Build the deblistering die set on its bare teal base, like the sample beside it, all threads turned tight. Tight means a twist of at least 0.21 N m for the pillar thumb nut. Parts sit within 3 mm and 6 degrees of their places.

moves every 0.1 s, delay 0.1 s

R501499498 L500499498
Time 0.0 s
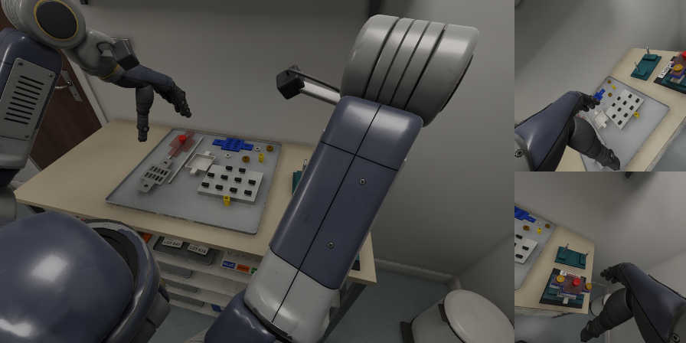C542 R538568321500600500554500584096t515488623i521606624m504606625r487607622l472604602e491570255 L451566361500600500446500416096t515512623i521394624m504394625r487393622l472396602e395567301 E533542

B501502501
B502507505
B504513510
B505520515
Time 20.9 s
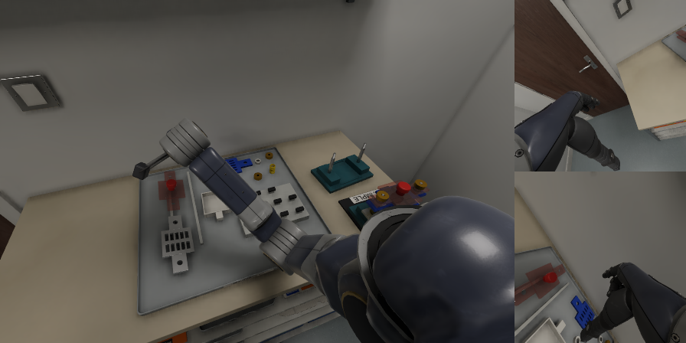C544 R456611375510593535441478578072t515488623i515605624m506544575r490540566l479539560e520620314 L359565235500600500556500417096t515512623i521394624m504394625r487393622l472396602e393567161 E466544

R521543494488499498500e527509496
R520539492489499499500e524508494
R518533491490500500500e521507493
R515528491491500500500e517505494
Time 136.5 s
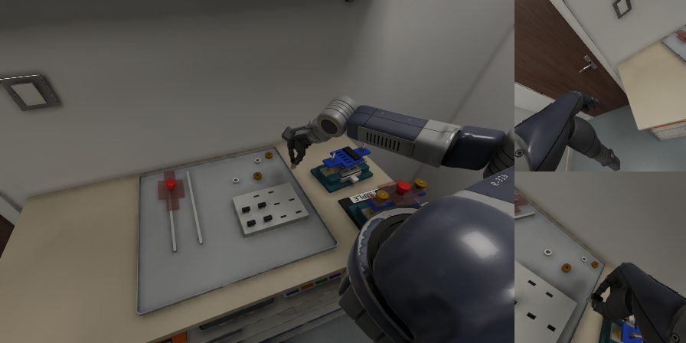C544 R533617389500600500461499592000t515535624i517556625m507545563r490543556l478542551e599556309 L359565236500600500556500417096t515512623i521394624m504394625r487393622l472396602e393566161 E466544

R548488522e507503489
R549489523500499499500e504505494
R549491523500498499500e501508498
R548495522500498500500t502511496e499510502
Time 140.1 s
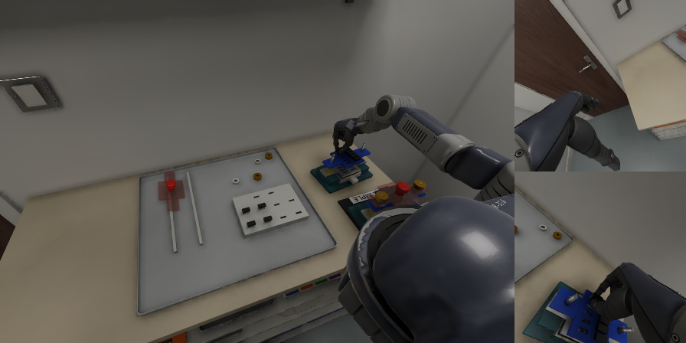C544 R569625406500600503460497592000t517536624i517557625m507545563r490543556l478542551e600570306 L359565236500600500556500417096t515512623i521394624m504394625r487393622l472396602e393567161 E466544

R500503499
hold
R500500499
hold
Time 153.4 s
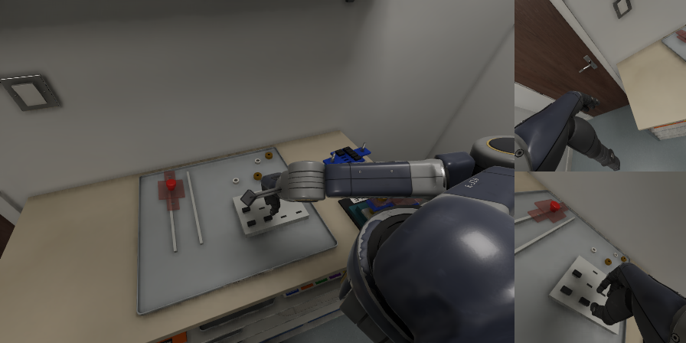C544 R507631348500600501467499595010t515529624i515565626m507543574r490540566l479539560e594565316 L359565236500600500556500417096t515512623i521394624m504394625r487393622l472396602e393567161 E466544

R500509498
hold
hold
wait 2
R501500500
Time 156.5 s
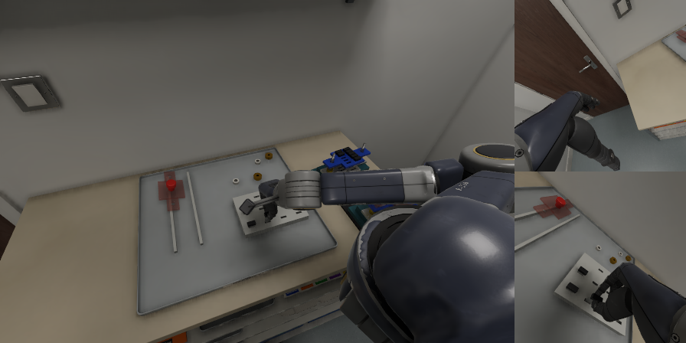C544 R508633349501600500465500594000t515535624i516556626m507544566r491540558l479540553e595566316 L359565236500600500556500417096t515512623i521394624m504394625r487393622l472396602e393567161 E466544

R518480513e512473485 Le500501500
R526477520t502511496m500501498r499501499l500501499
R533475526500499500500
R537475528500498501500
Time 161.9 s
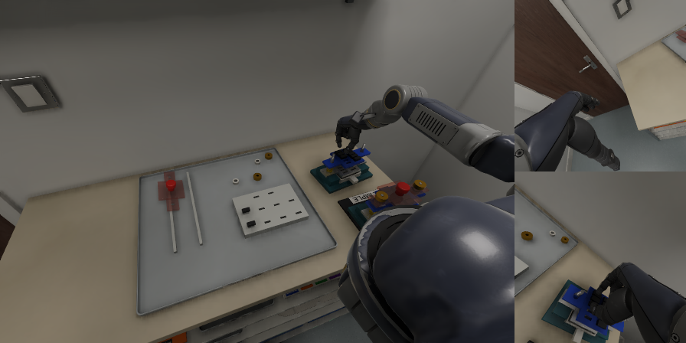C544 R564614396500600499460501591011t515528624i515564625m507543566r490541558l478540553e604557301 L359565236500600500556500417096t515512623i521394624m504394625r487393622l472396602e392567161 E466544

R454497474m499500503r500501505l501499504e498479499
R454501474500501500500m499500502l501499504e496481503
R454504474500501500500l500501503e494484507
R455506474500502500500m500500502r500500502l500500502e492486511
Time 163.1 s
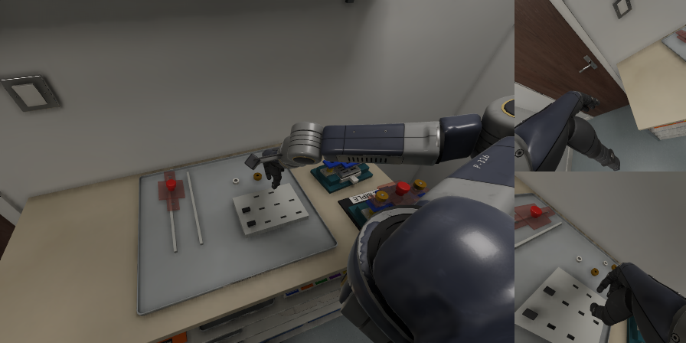C544 R503624362500600500466500594011t515528624i515566625m506543574r490540566l479539559e587551323 L359565236500600500556500417096t515512623i521394624m504394625r487393622l472396602e393567161 E466544

R466517480500501500500e470518528
R475516485e474518521
R487515491500501500500e485513512
R496514496
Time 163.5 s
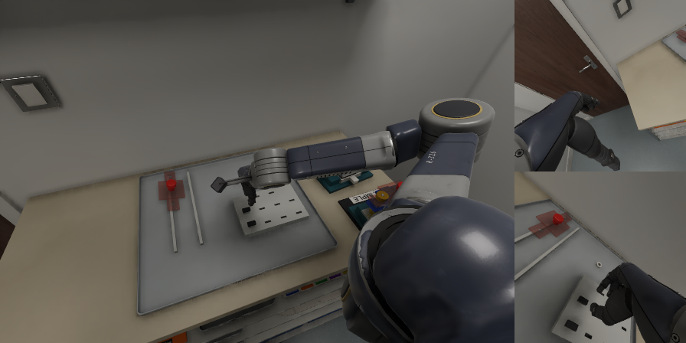C544 R492631356501600500467500594011t515528624i515565625m506543574r490540566l479539559e577558332 L359565235500600500556500417096t515512623i521394624m504394625r487393622l472396602e393567161 E466544

R500508499
hold
R501500500
hold
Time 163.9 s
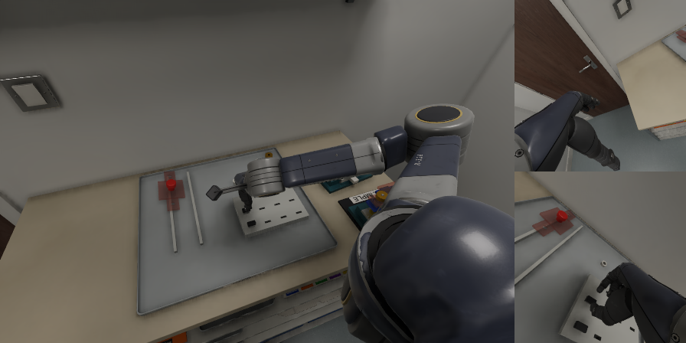C544 R491633356500600500467500595011t515528624i515565625m506543574r490540566l479539559e576560333 L359565235500600500556500417096t515512623i521394624m504394625r487393622l472396602e393567161 E466544

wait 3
R502500499
hold
hold
R501499500
hold
R501503500
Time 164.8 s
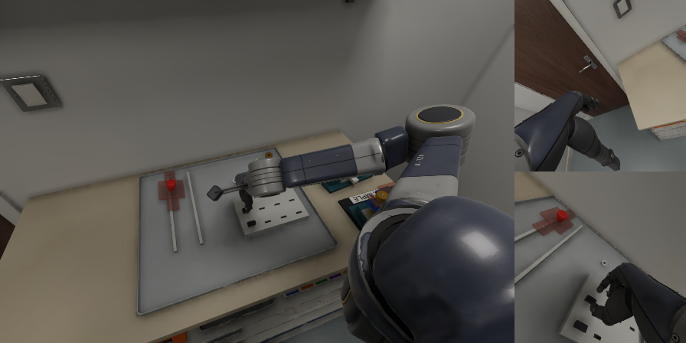C544 R492633356500600500467500595011t515528624i515565625m506543574r490540566l479539559e576560333 L359565235500600500556500417096t515512623i521394624m504394625r487393622l472396602e393567161 E466544

R501511500
R500516500500499501500
R500515499
R501510499t500504500i500497500
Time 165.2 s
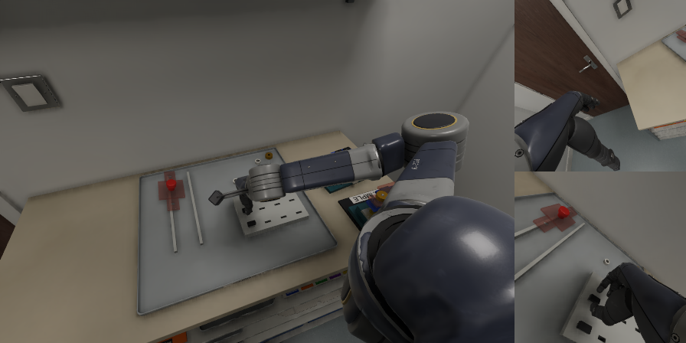C544 R491639356500600500467500594011t515528624i515565625m506543574r490540566l479539559e576564333 L359565235500600500556500417096t515512623i521394624m504394625r487393622l472396602e393567161 E466544

hold
R501500500i500497500
Rt500503500i500496500
Rt500503500
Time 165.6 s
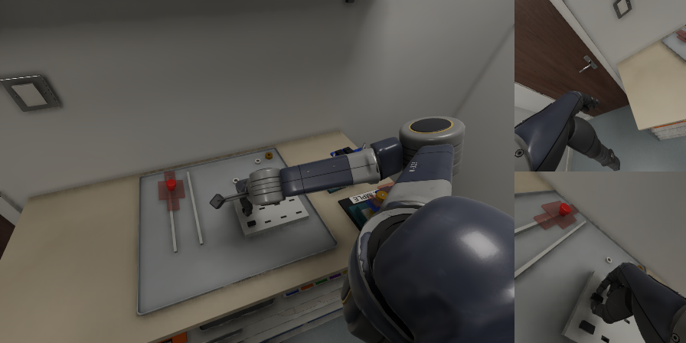C544 R491640356500600500467500594006t515532624i516562625m506543574r490540566l479539559e576565333 L359565235500600500556500417096t515512623i521394624m504394625r487393622l472396602e393567161 E466544

Ri500496500
R501496499t499503500i500496500
R501491499500499500500t499503500i500496500
R501487499t499502500e499487501
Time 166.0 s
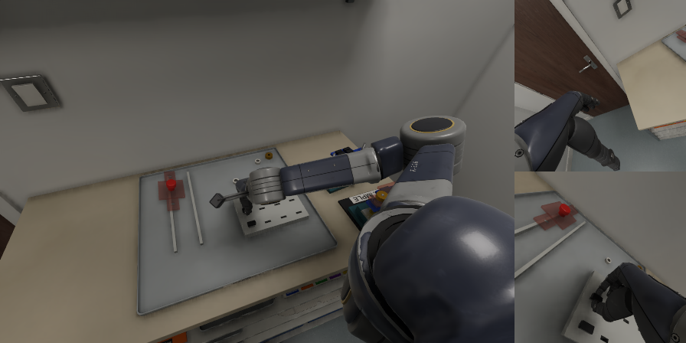C544 R491638356500600500466500594001t515535624i516558626m506544574r490540566l479539559e577564332 L359565235500600500556500417096t515512623i521394624m504394625r487393622l472396602e393567161 E466544

R501486499t501503499i501497499
R500488500t501508497i501493497m500500497r500500498l500501498
R501494500t502511496i502490496r500500497l501500497
Rm500500497l501501497
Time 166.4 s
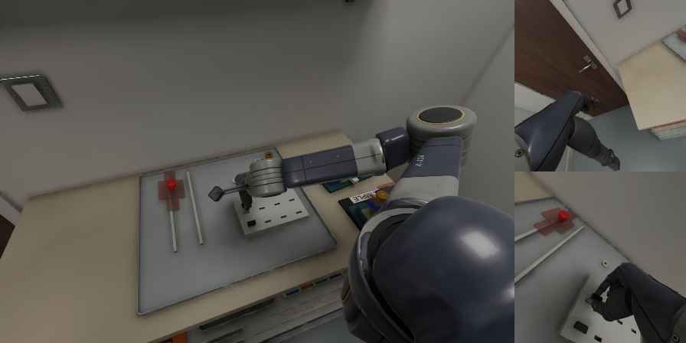C544 R491634356500600500466500594000t515536624i516557625m506544572r490540564l479539558e577560332 L359565235500600500556500417096t515512623i521394624m504394625r487393622l472396602e393567161 E466544

Ri501490497m500500497r500500497l501501497
Rm500500497r500500497
R503496500m500500497l500500498
R507489502i502489496m500500497r500500497l500500498
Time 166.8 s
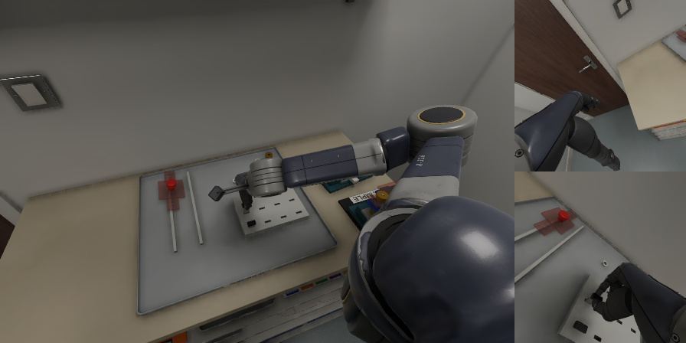C544 R492633356500600500466500594000t515536624i516557625m506544569r490540561l479540555e577560332 L359565235500600500556500417096t515512623i521394624m504394625r487393622l472396602e393567161 E466544

R515483507
R525479512500499500500m500500497r500501497l500501498
R534478516e528475474
R539477519500499500500i501490497m500500497l500501498e529472469
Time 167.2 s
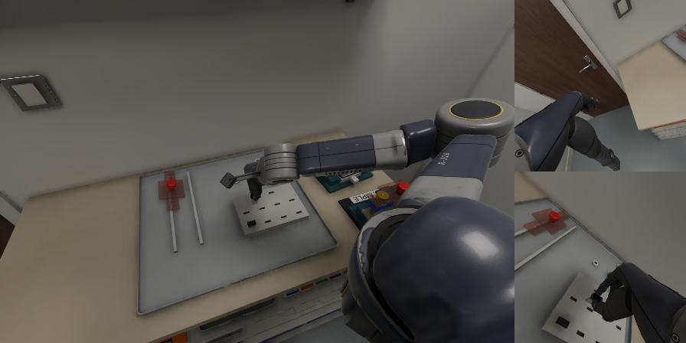C544 R502625361500600500465500594000t515536624i516557625m507544566r491541558l479541552e586552324 L359565235500600500556500417096t515512623i521394624m504394625r487393622l472396602e393567161 E466544

R542477521500499500500m500500497r499501498e525474467
R543478521500499500500e523479466
R544480521500499500500e523494467
R544481522500498500500e522507470
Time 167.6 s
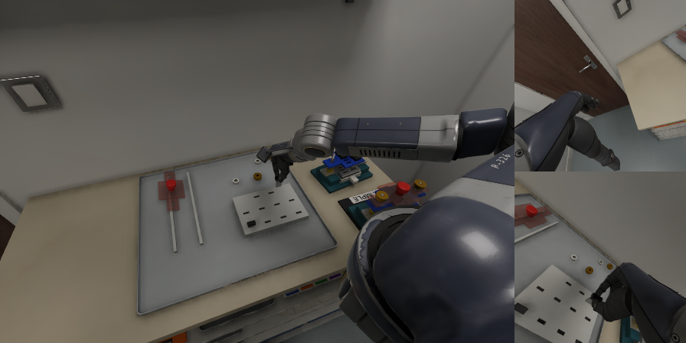C544 R522615372500600500463500593000t515536624i516557626m507544563r490542556l478541551e597544310 L359565236500600500556500417096t515512623i521394624m504394625r487393622l472396602e393567161 E466544

R545483522i502490496m500501500r500502499e517506474
R545484522500498500500e512501478
R545485522
R545487521
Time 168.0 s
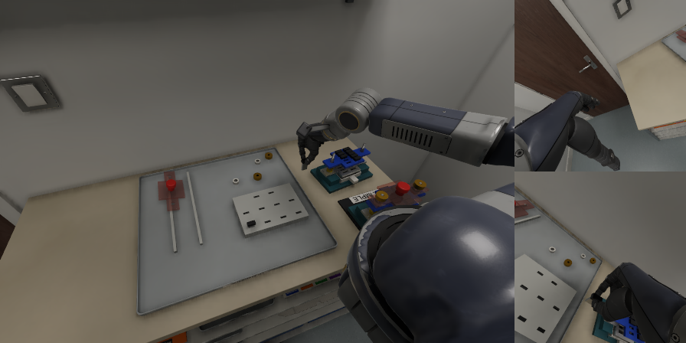C544 R542608382500600499461500592000t515536624i516557625m507545563r490543556l478541551e603546300 L359565236500600500556500417096t515512623i521394624m504394625r487393622l472396602e392567161 E466544

R546490521500498499500
R547492522e504512496
R546496523501498500500e502512500
R546502523e501515502
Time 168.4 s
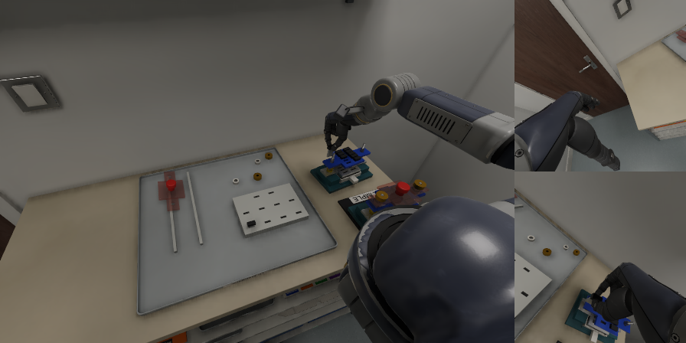C544 R559606390500600500459500591000t515536624i516557625m507545563r490543556l478541551e605552297 L359565236500600500556500417096t515512623i521394624m504394625r487393622l472396602e392567161 E466544

R540512519
R530521514500499499500
R518524508
R508521503
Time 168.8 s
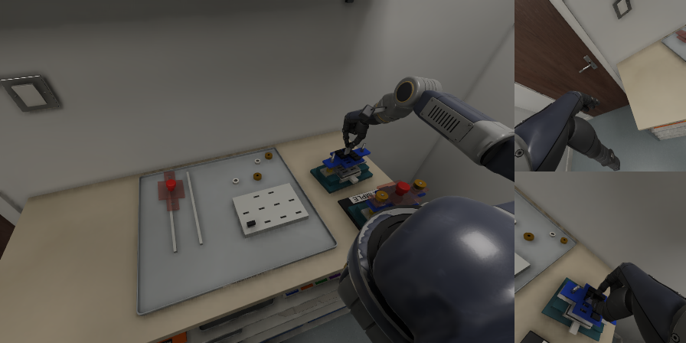C544 R573614397500600499458500591000t515536624i516557625m507545563r490543556l478541551e604561299 L359565236500600500556500417096t515512623i521394624m504394625r487393622l472396602e392567161 E466544

R502514500
hold
hold
hold
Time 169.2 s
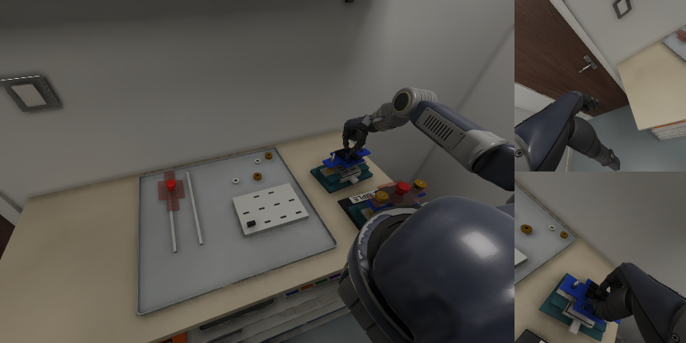C544 R573617397500600500458500591000t515536624i516557625m507545563r490543556l478541551e604563300 L359565236500600500556500417096t515512623i521394624m504394625r487393622l472396602e392567161 E466544

hold
hold
hold
R500499498
hold
R500499499
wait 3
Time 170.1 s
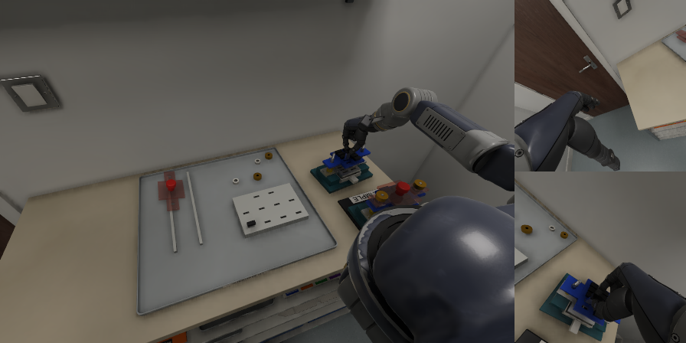C544 R573617397500600500458500591000t515536624i516557625m507545563r490543556l478541551e604563300 L359565236500600500556500417096t515512623i521394624m504394625r487393622l472396602e392567161 E466544

hold
R501500498501500501500t502510497
R501500498502501501500
R500500499502501500500e501498498
R500500499502501500500e501497498
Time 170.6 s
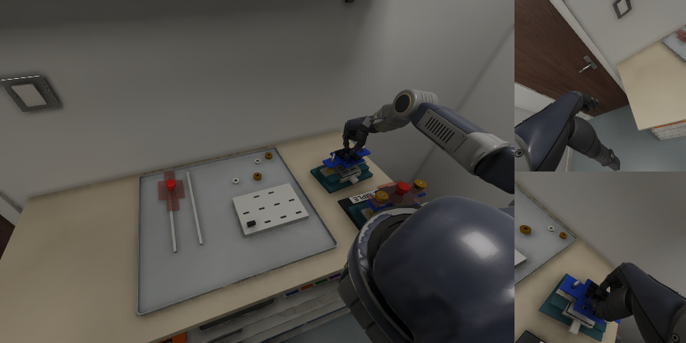C544 R573618397500600502459498591000t516536624i516557625m507545563r490543556l478541551e605563298 L359565236500600500556500417096t515512623i521394624m504394625r487393622l472396602e392567161 E466544

R500500499
R501500498502501500500
hold
R501501499501501501500
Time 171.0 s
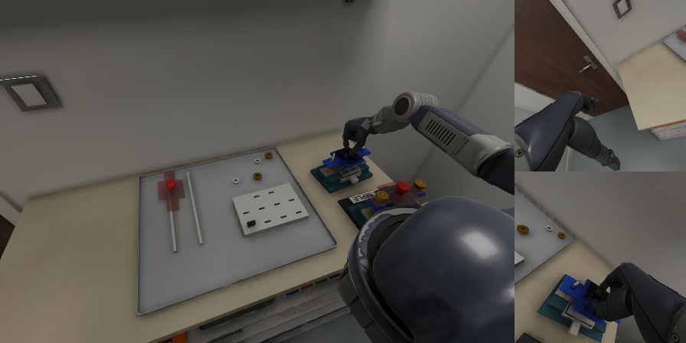C544 R573618397500600504460496592000t516536624i516557625m507545563r490543556l478541551e605563297 L359565236500600500556500417096t515512623i521394624m504394625r487393622l472396602e392567161 E466544

R500502499501501501500
R500503499
R500505499
R500505499
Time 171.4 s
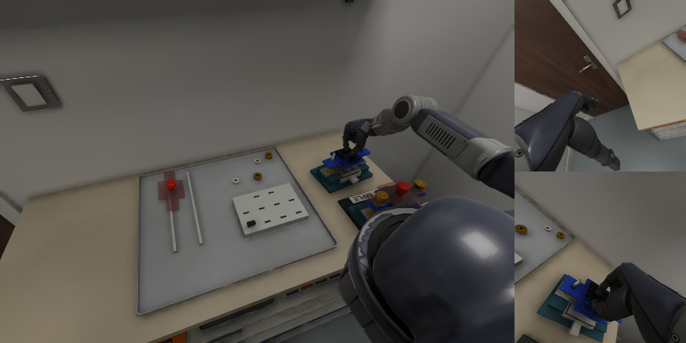C544 R573619397499600505461495592000t516536624i516557625m507545563r490543556l478541551e606564297 L359565236500600500556500417096t515512623i521394624m504394625r487393622l472396602e392567161 E466544

R500505499
R500505499
R500505499
R500504499
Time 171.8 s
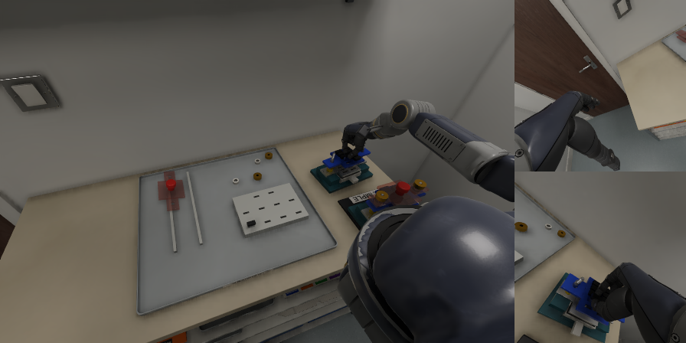C544 R573622397499600505461495592000t516536624i516557625m507545563r490543556l478541551e605566297 L359565236500600500556500417096t515512623i521394624m504394625r487393622l472396602e392567161 E466544

R501504499
hold
hold
R500500499
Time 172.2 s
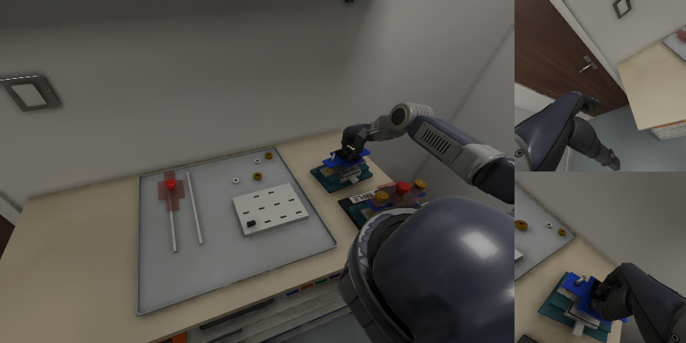C544 R573623397499600505461495592000t516536624i516557625m507545563r490543556l478541551e605567297 L359565236500600500556500417096t515512623i521394624m504394625r487393622l472396602e392567161 E466544

hold
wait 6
Rt501505499i500495499
Rt500499500i500499500
Rt500499500i500502500
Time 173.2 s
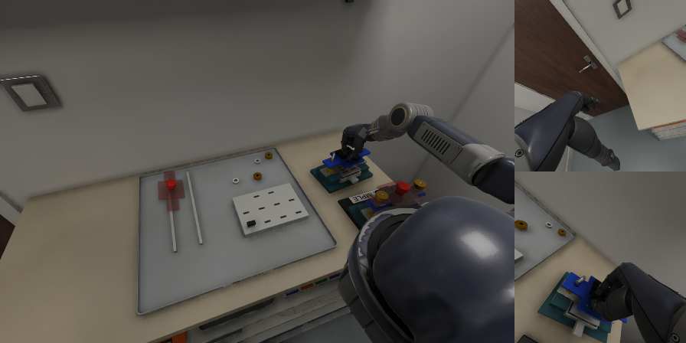C544 R573623397499600505461495592001t516535624i516557625m507545563r490543556l478541551e605567297 L359565236500600500556500417096t515512623i521394624m504394625r487393622l472396602e392567161 E466544

R501499499t500501500i501500500
R500492499t500500499i500501500
R497483497t500498500i499502500
R488477490t500495499i499505499e503481495
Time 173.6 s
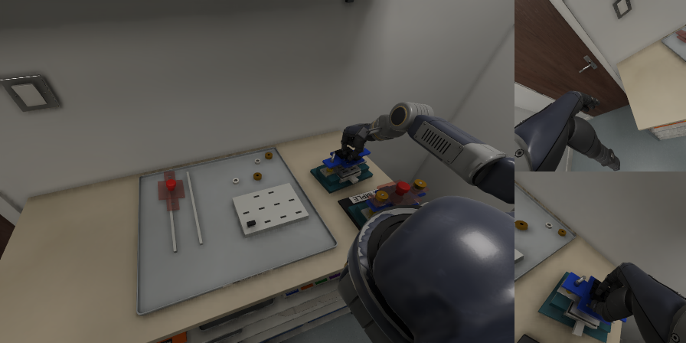C544 R573621397499600505461495592003t516534624i516558626m507545563r490543556l478541551e606565296 L359565236500600500556500417096t515512623i521394624m504394625r487393622l472396602e392567161 E466544

R477476482t500496500e503474492
R466481475499501500500i500505500m500498503r500498504l500500503e502477493
R459489471m500499503l500499503e501478493
R457495470499501500500t499499501i499502501m500499507r500498507l501498506
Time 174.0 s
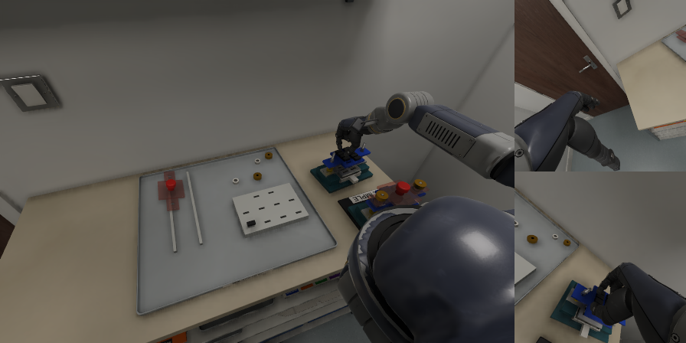C544 R559613387499600504462496592010t516529624i516564625m507544565r490542558l478541553e607555293 L359565236500600500556500417096t515512623i521394624m504394625r487393622l472396602e392567161 E466544

R457500470499501500500
R457501470499501500500r500500502l500500503
R457503470499501500500m500500502r500500502l500500502e495485508
R458506469m500500502r500500502l500500502e493490513
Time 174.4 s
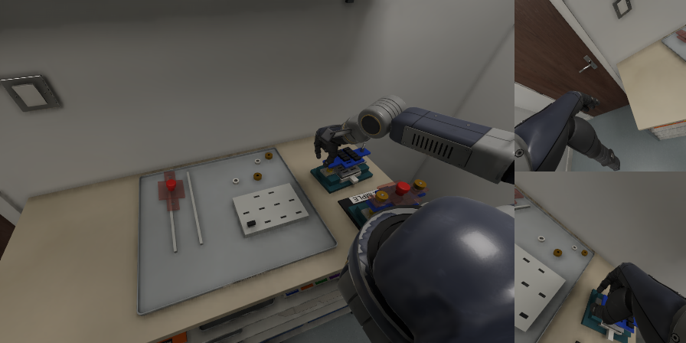C544 R542613376500600503463497593011t515528625i515565626m507543570r490541563l478540557e605548295 L359565236500600500556500417096t515512623i521394624m504394625r487393622l472396602e392567161 E466544

R457507469499501501500e491496518
R457508470499502501500m499500502r500500502
R458510470m499500502
R458512470499501500500m500500502r500499501
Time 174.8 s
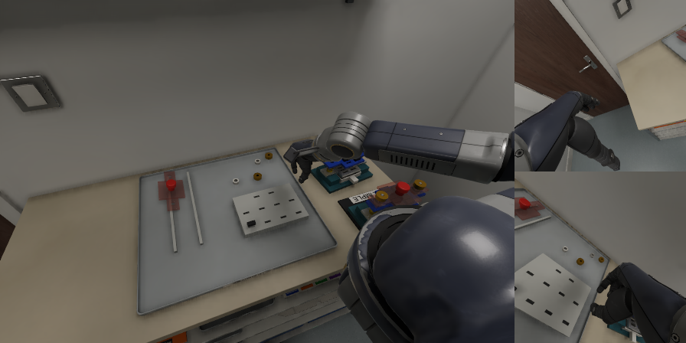C544 R523616363500600502465498594011t515528625i515565626m506543572r490541565l478539559e601549304 L359565236500600500556500417096t515512623i521394624m504394625r487393622l472396602e392567161 E466544

R459514471499501500500e479514538
R460516472499501500500e472516541
R461518472499501500500e466520542
R466520475499501500500e465524537
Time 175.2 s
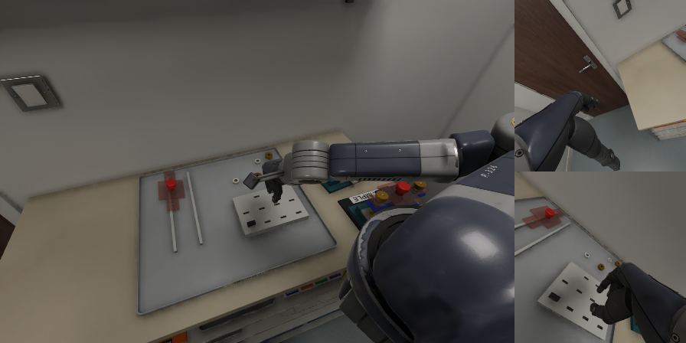C544 R505623351501600501466499594011t515528625i515565626m507543574r490540566l478540559e590556322 L359565236500600500556500417096t515512623i521394624m504394625r487393622l472396602e393567161 E466544

R474522481499501500500e470524528 Le500500500
R486521489e481520516 Le500501500
R495517495e493514506
R500510498e498506502
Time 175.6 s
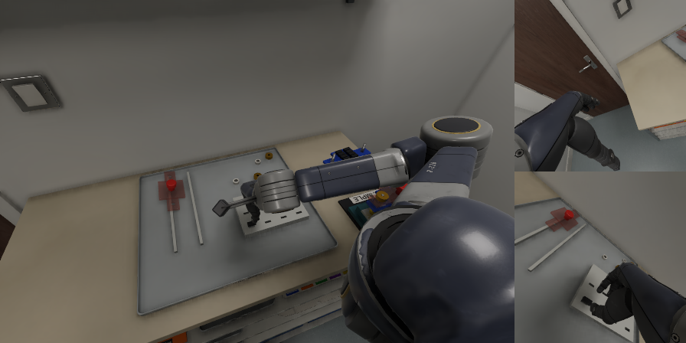C544 R496632344501600500467500594011t515528625i515565626m507543574r490540566l478540559e581565329 L359565235500600500556500417096t515512623i521394624m504394625r487393622l472396602e393566161 E466544

hold
hold
hold
hold
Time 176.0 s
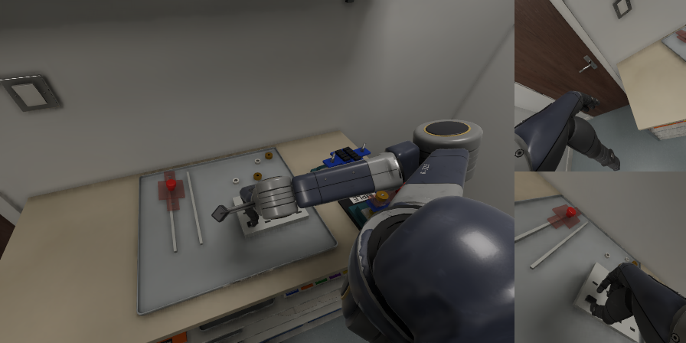C544 R495634344501600500467500594011t515528625i515565626m507543574r490540566l478540559e581565330 L359565236500600500556500417096t515512623i521394624m504394625r487393622l472396602e393567161 E466544

hold
R502499500
hold
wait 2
R500508500
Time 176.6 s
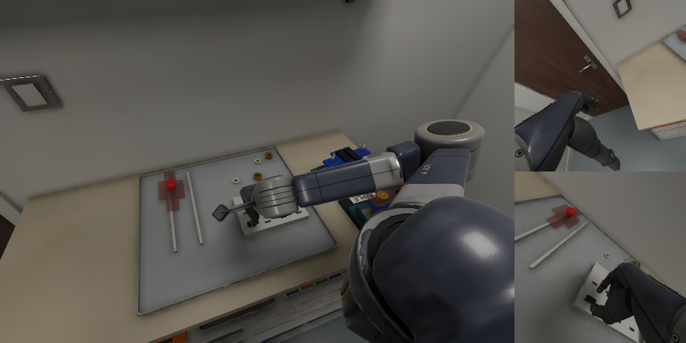C544 R496633344501600500467500594011t515528625i515565626m507543574r490540566l478540559e581565329 L359565236500600500556500417096t515512623i521394624m504394625r487393622l472396602e393567161 E466544

R500515500500499501500
R501516500
R502512500t500506500i501495500
R501507499500499500500i501494500
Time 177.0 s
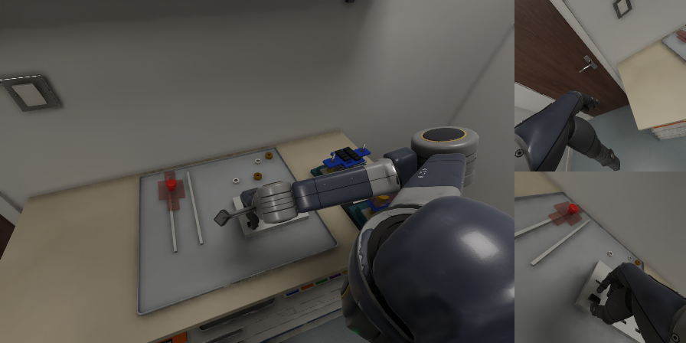C544 R496639344500600500466500594011t515529625i515565626m507543574r490540566l478540559e581569329 L359565236500600500556500417096t515512623i521394624m504394625r487393622l472396602e393567161 E466544

Rt500506500i501494500
Rt500506500i500494500
R501499500t500506500i500494500
Rt500502499i500498499
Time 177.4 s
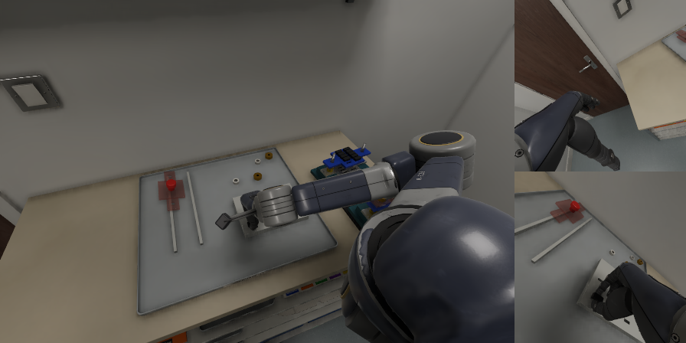C544 R496640344500600500465500594001t515535625i516559626m507543574r490540566l478540559e581570329 L359565236500600500556500417096t515512623i521394624m504394625r487393622l472396602e393567161 E466544

R501499500t500505498i501494498
R501494500t501510496i502490496m500500497r500500497l501500498
R501489499t501513496i502487496
R501486499m500500497r500500497l501500497
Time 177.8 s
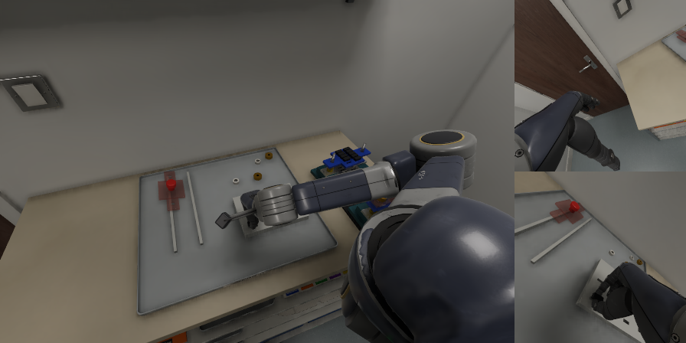C544 R496639344500600500465500594000t515536624i516558626m507543572r490540564l479540558e582568329 L359565235500600500556500417096t515512623i521394624m504394625r487393622l472396602e393567161 E466544

R500486499m500500497r500500497e500487502
R500491499m500500497r500500497l500500498e500490502
Rt502512496m500500497r500500497l500500498
hold
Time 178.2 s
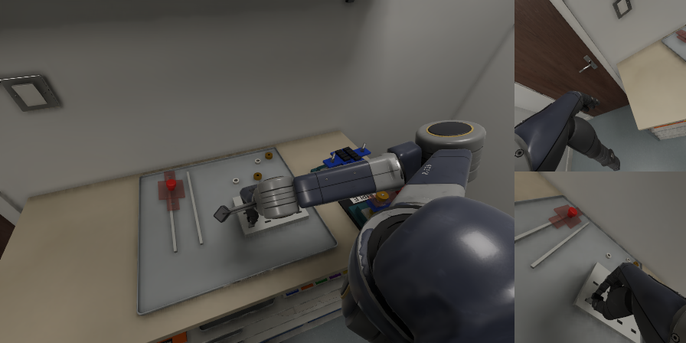C544 R495634344500600500465500594000t515536625i516557626m507544569r490540561l479540555e582565329 L359565235500600500556500417096t515512623i521394624m504394625r487393622l472396602e393566161 E466544

Rm500500497r500501497l500501498
R502498500
R505493502
R510488505i502488495m500500497r500501498l500501498
